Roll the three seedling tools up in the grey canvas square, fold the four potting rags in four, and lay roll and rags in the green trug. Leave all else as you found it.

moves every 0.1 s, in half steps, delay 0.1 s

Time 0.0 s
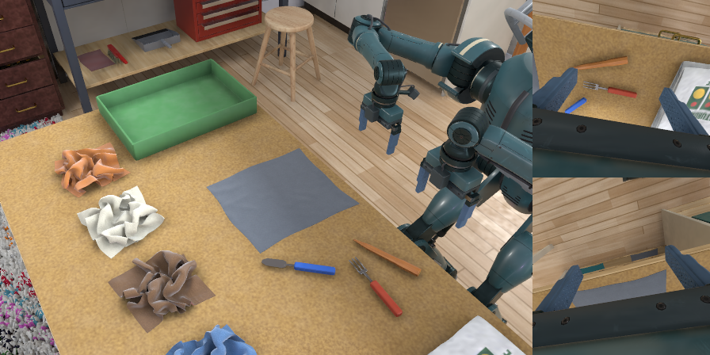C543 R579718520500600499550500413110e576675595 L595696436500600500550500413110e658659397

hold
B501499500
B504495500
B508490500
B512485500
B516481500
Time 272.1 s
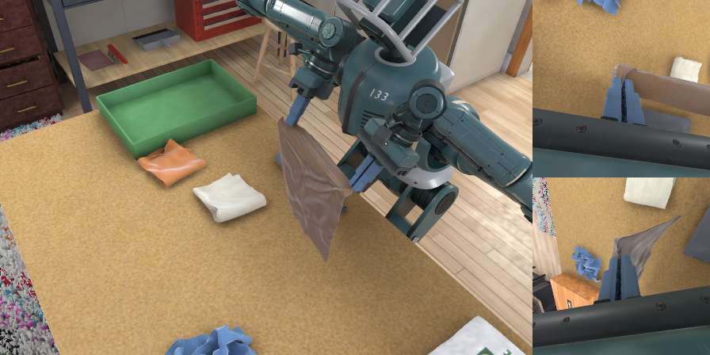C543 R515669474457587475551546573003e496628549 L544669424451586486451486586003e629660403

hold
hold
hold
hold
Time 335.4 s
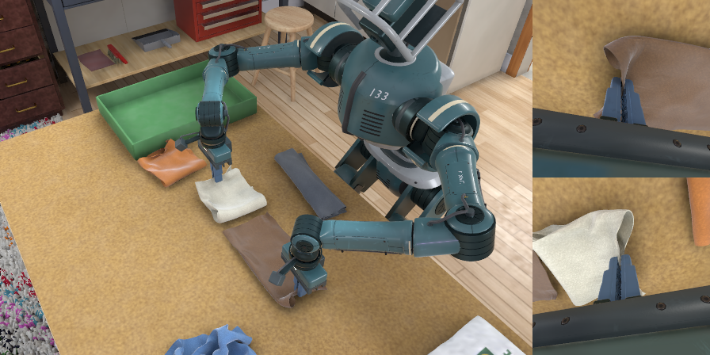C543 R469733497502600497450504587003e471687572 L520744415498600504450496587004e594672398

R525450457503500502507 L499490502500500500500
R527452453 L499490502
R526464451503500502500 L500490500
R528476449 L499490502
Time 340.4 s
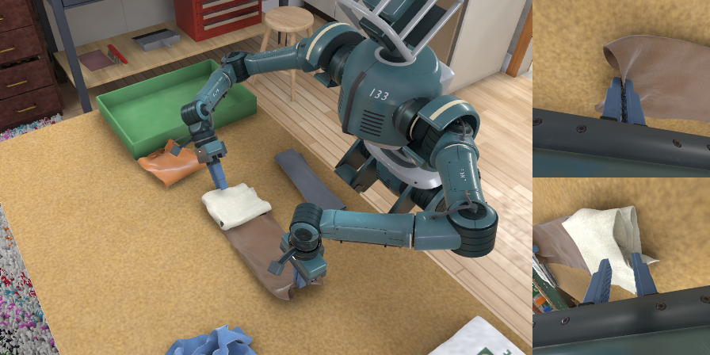C543 R471740495532577445462564567028e479704596 L520738416498600503450496587004e594670398

R469496526521500512500
R467498520524500514500
R471500513526500515500
R475504506529500517500
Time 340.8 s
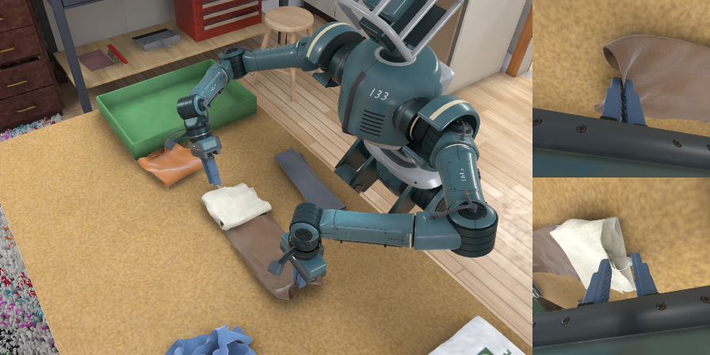C543 R465740499524587458456549576028e476700592 L520738416498600503450496587004e594670398

R476506502531500518500
R478506501533500519500
R485506503531500518500
R489508503529500517500
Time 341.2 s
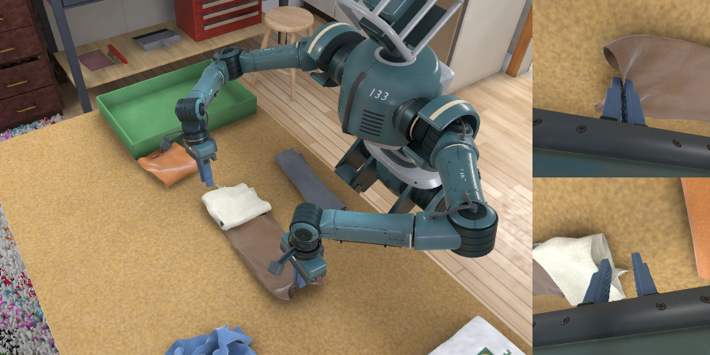C543 R461741500513596477452527584028e474696585 L520738416498600503450496587004e594670398

R492514502526500515500
R496522500524500514500
R499526497522500513500
R501518498514500508500
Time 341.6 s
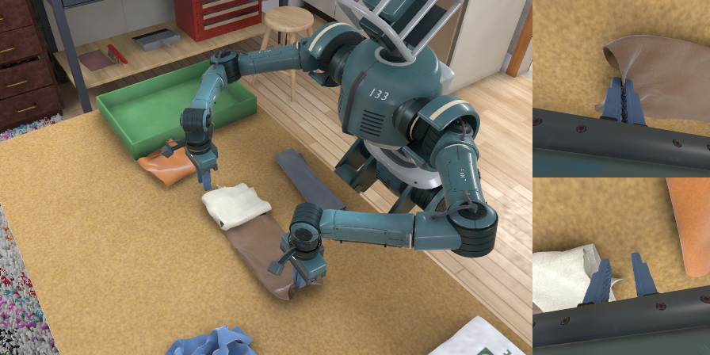C543 R459745500501600499450501587028e472694574 L520738416498600503450496587004e594670398

hold
hold
hold
R510500503
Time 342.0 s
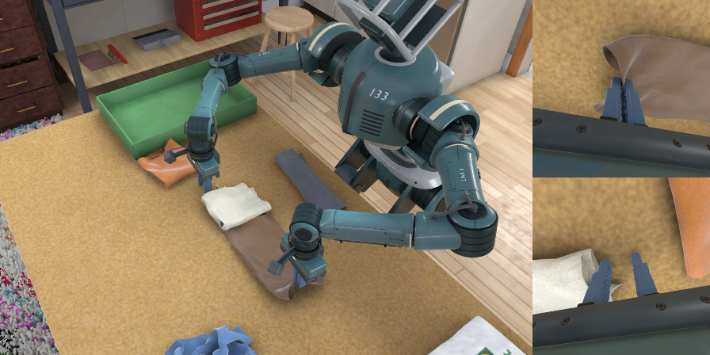C543 R459746500498600503450496587028e472694573 L520738416498600503450496587004e594670398

R519502511
R522502513
R521502512
R521500512
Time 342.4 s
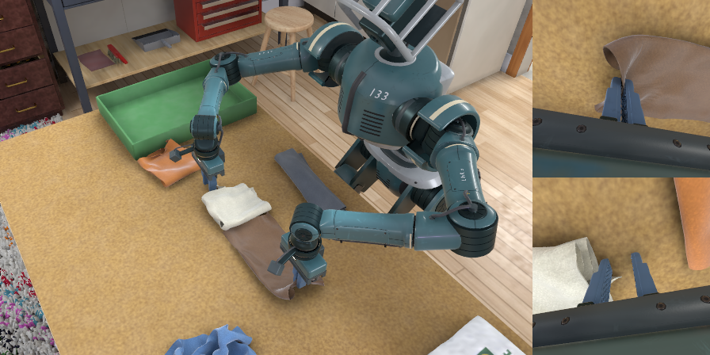C543 R463746502498600503450497587028e473695575 L520738416498600503450496587004e594670398

R521500512
R519500511e499494513
R519500511
R521500512 L500500500
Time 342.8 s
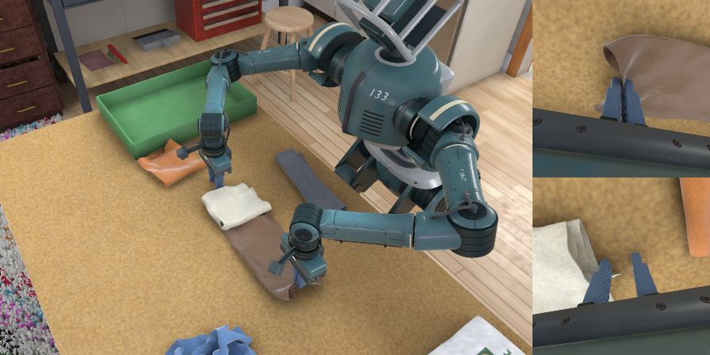C543 R468746505498600503450497587028e473694579 L520738416498600503450496587004e594670398

R521500512
R521500512
R520500514
R520500514
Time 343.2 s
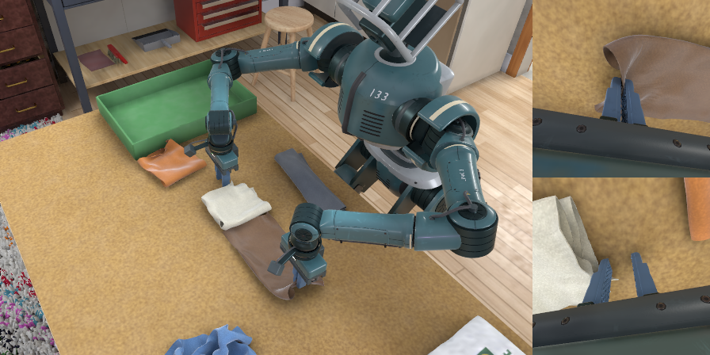C543 R472746508498600503450497587028e473695582 L520738416498600503450496587004e594670398

R521498512
R521498512
R520500514
R520500514
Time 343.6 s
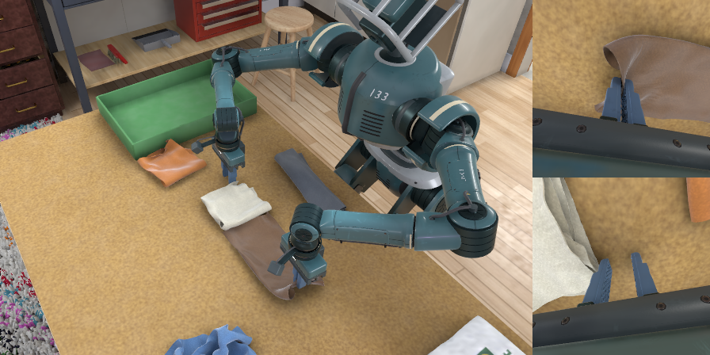C543 R477746511498600503450497587028e473695585 L520738416498600503450496587004e594670398

R518500513
hold
R503500502
hold
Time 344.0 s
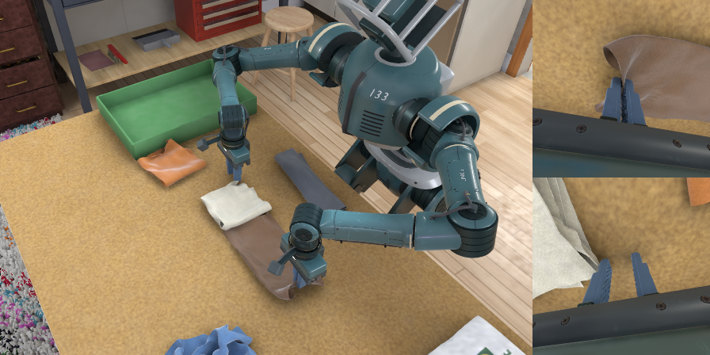C543 R479746513498600503450497587028e474695586 L520738416498600503450496587004e594670398

hold
R502478504 L494476510495500497500
R504456509 L488454521490500494500
R506446517 L485448526488500493500e464462514
R507448523 L485454526488500493500
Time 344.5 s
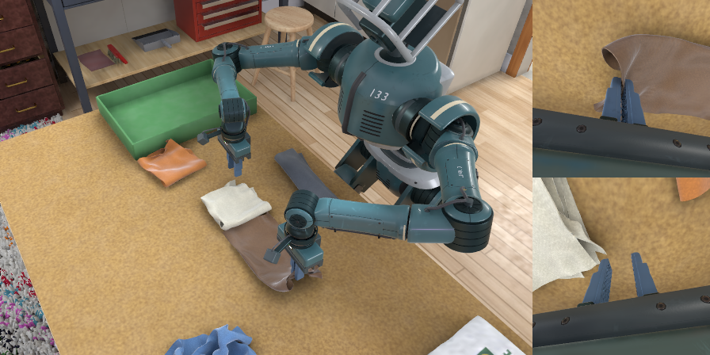C543 R480740514498600503450497587028e473693587 L518732419501600498450502587004e591667399

R508450530 L484460528488500493500
R508450537 L481464533486500492500
R508450549 L479470536486500492500
R510450559 L478474538486500492500
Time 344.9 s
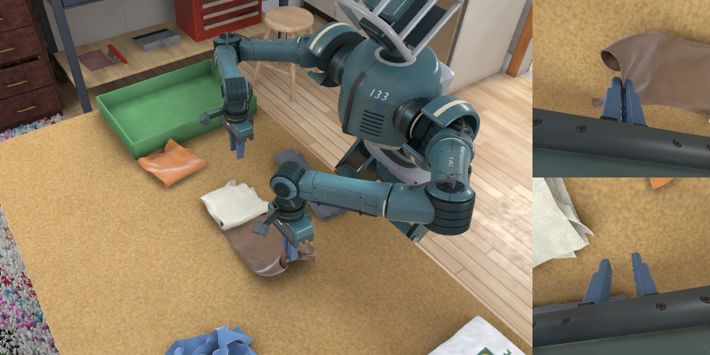C543 R482729521498600503450497587028e474688592 L514724425506599488451513586004e582660403

R509454563 L476482541484500491500
R509460563 L471488546481500489500
R510464562 L467492553479500488500
R512468558 L467494557478500487500
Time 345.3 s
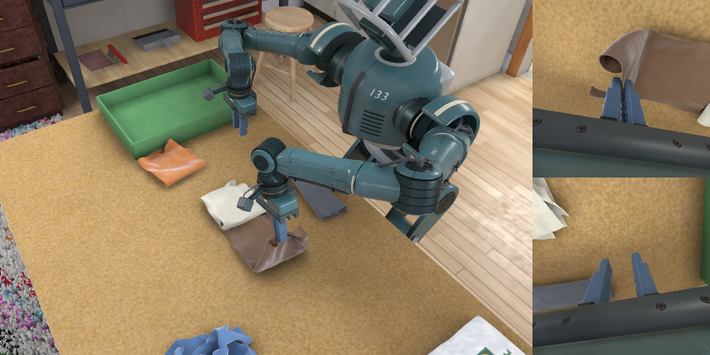C543 R484719535498600502450497587028e478683605 L508720435514596476452528583004e568656410

R509480540 L468502555478500487500
R506490522 L469510554478500487500
R503496511 L469520549478500487500
L473526547477500489500e436512578
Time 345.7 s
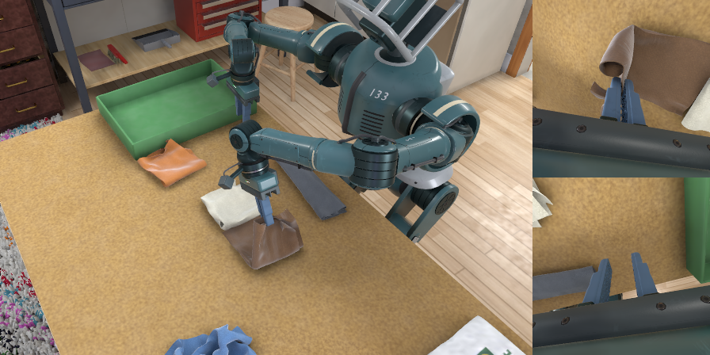C543 R485715543498600503450497587028e482681613 L501721447523589461456546577004e551655425

R499498502 L475532543478500490500e444506583
L476536537483500490500e455510578
R500500500 L479538532486500492500
L485540526488502493500
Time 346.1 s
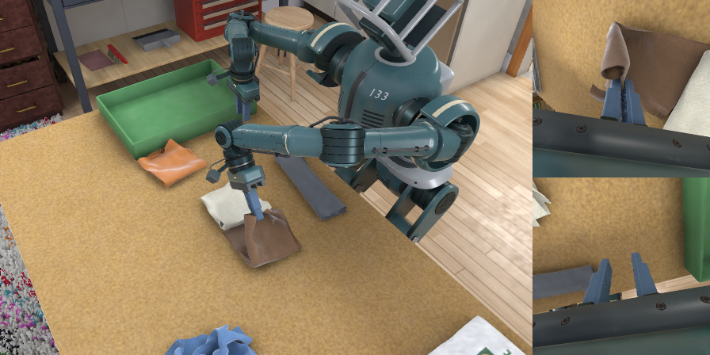C543 R485715543498600503450497587028e482681614 L496728457531580448460560569004e539657442

L488540521491502495500
L488538516495500497500
L490538513496500500500
L495536509496500500500
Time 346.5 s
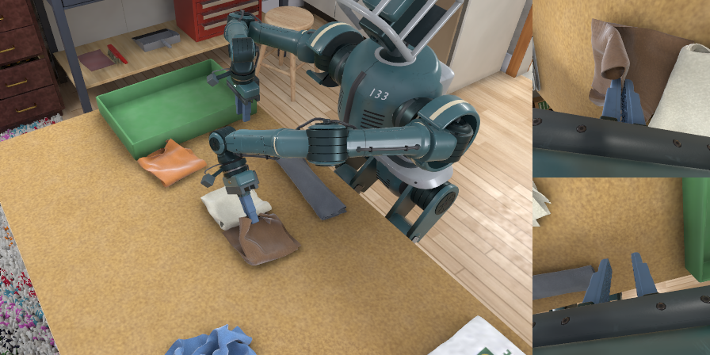C543 R485715543498600503450497587028e482681614 L494737461533575443463566565004e533665452

L497522505
hold
hold
hold
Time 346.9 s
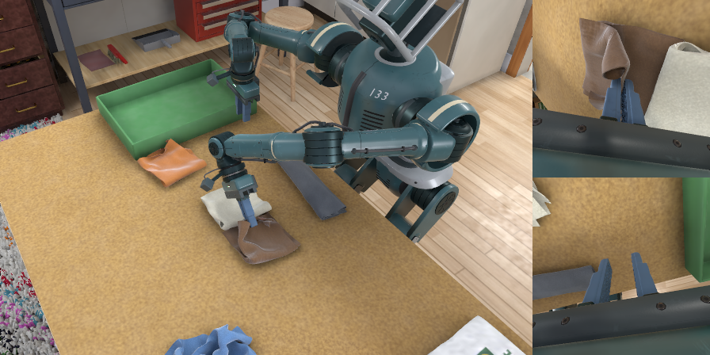C543 R486715543498600503450497587028e482681614 L493741462533574442463567564004e532669455

hold
L500498500500500500540
L500496500502500501540
L499496502503500499540
L499496502503500499535
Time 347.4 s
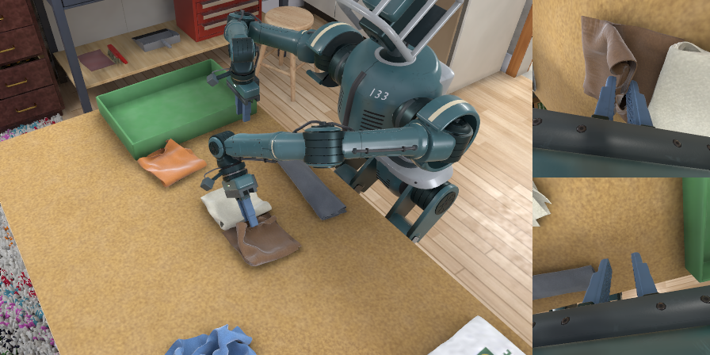C543 R486715543498600503450497587028e482681614 L493740462533575443463566565024e532668454

L499498502502500501500
L500496500
L500496500502500501500
L499496502503500502500
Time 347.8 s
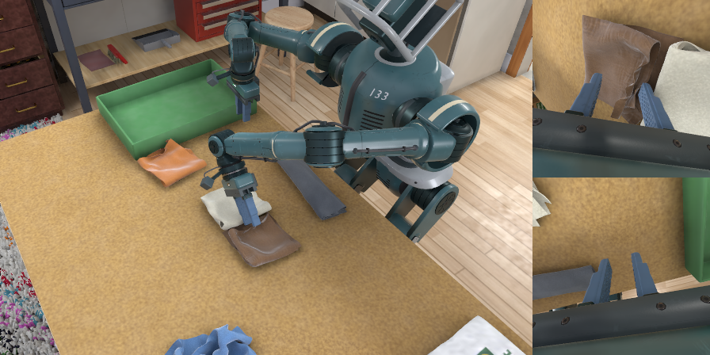C543 R485715543498600503450497587028e482681614 L493740462533576443462565566050e532668454

hold
hold
hold
L504490498509500505500
